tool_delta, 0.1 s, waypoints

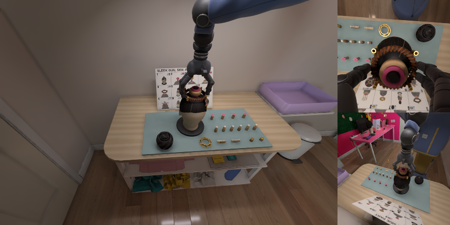R 138 387 599, 0 100 -1, -100 0 -7, 112, tips 0 -69 177, 15 65 178, -15 65 178. Base. Camera 657, 0 66 75, 100 0 0

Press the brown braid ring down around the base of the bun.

R500500508500500500484t500535498i500472499m500472499 B500500500
